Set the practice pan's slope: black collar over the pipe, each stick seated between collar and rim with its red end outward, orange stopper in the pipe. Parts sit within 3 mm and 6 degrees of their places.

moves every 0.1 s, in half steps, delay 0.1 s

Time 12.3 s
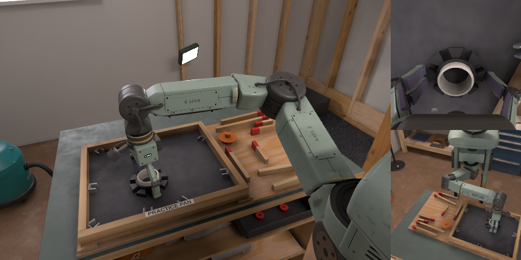C533 R463627380500600500547500412114e552573395

hold
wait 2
R500488500499500502500
R500472500
R502454501
R505442504500500500460
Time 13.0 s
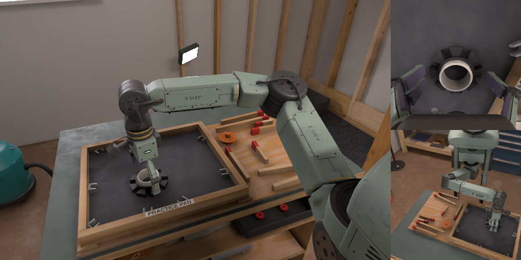C533 R463622380499600500547500412114e552571394

R514440515500502500460
R526450528500502500460
R540468542500504500460
R552486556498504499460
R566498570498504499460
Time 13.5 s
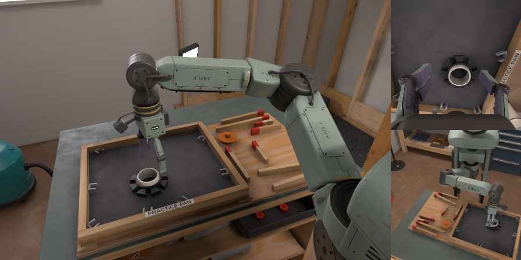C533 R470611387499600500545500411091e558567393

R577500579501506498460
R585500586501508498460
R585500589500506500460
R585502589500506500465
R586502590501508498500
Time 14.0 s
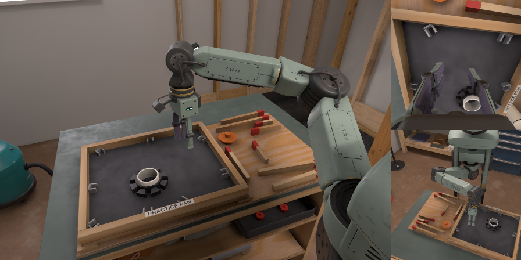C533 R494611411499600499540500408041e580571394

R586500590501508498500
R585502586500506500500
R586508590500506500500
R585512589501506498500
R579516583501506498500
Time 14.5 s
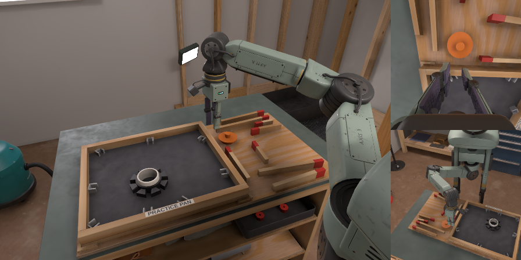C533 R517612435499600499534500406024e593575392

R572518575501506498500
R559518561501506498500
R546518548
R529514530
R517510520501502498500
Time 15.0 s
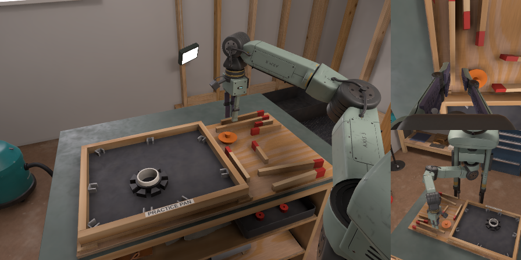C533 R532616450500600499530500405024e597578392

R508504509
hold
hold
hold
R500508500
R500518500
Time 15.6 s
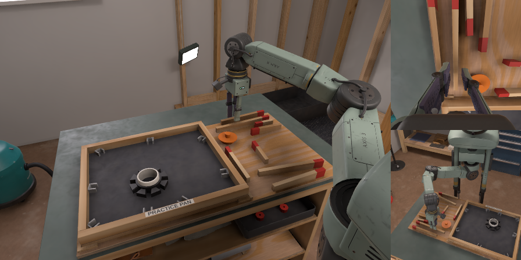C533 R533618452500600500530500404024e597579392

R500526500
R500528500
R500528500
R500524500
R500516500
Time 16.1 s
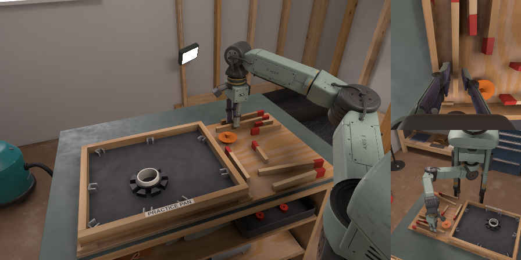C533 R533624452500600500529500404024e599582393

R500510500
R500506500
hold
hold
R500500500499500502476
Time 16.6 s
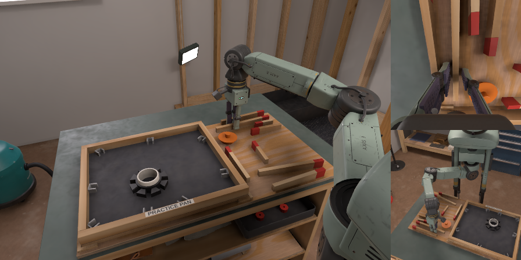C533 R533626452500600500529500404024e599583393

hold
hold
hold
hold
hold
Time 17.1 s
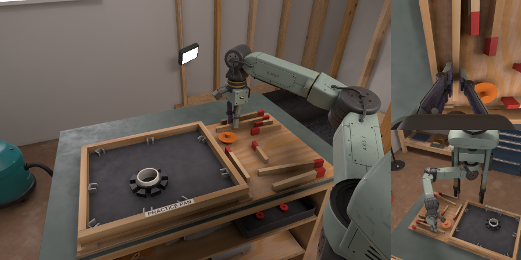C533 R533626452499600499529500404011e599583393

hold
hold
hold
hold
R500486500
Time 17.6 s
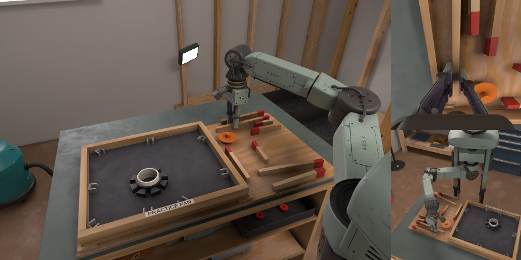C533 R533626452499600499529500404011e599583393

R500470500
R500452500
R497442497501498498500
R489438488501496498500
R479444479500494500500
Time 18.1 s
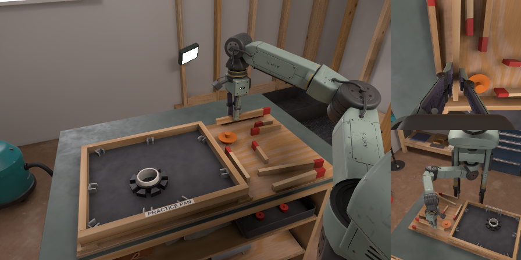C533 R532614451500600500531500405011e597577392

R463464466500488500500
R448484453500482500500
R433494434500478500500
R420498424499474502500
R410500415500472500500
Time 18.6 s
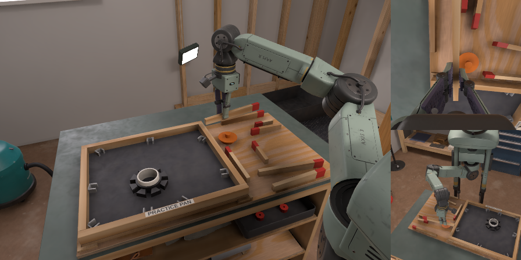C533 R517608436500600500547500412011e592574392

R408504413500470500500
R410506412499470502500
R411510413497472500500
R416514420497472500500
R423516426499474502500
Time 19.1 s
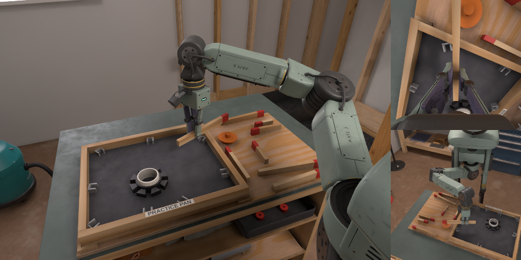C533 R492611413500600500569500428011e578573396

R439516439499480502500
R449514451500484500500
R466512469500488500500
R480508480
R491504492499498502500
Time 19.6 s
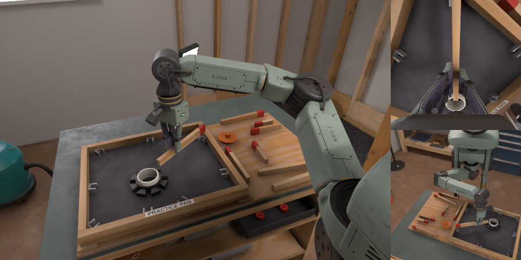C533 R481614402500600500578500438011e568574397

hold
hold
hold
R502504501
R502510501
R502516501
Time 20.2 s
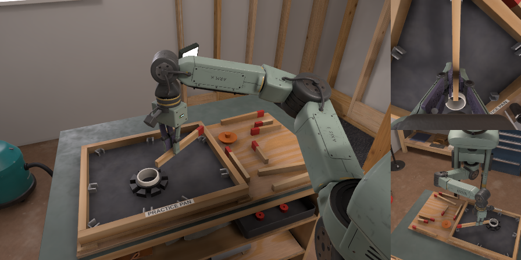C533 R480615401500600499578500438011e568575397

R500518500
R500518500
R500516500
R500514500
R500514500
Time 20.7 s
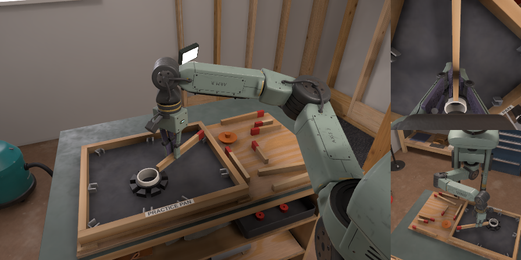C533 R480620401500600499578500438011e569577398

R500514500
R500514500
R501510498
R501508498
hold
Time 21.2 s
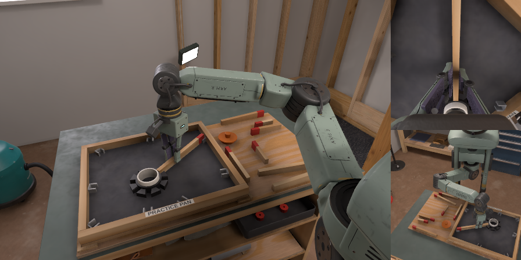C533 R480623401500600499578500438011e569579398

hold
R499500502500500500511
hold
R500500500
hold
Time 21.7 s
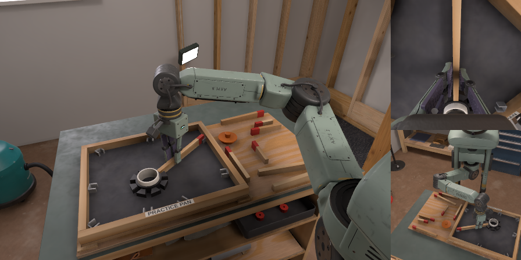C533 R480623401500600499578500438020e569579398

hold
hold
R500488500
R502474501
R502458501
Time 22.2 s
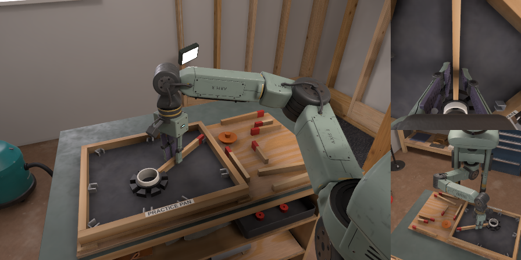C533 R480620402500600499578500438022e569577398

R506452502
R515454510500504500500
R530468520500506500500
R546482532500508500500
R563494541500512500500
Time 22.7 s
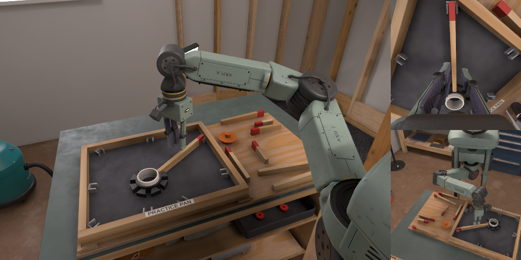C533 R487611406499600499576500435022e574573396

R580500551500514500500
R591500560501516498500
R600500565501518498500
R600500565500518500500
R601500566498520499500
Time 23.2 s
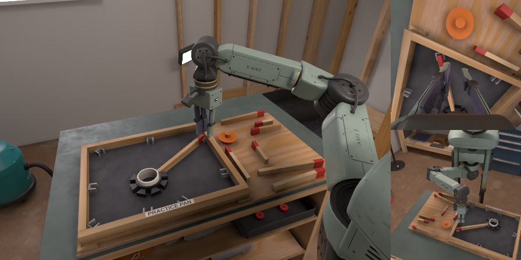C533 R511611421499600500565501424022e593576393

R601500566498520499500
R600502565501518498500
R601504566501518498500
R601506566501518498500
R600508565500518500500
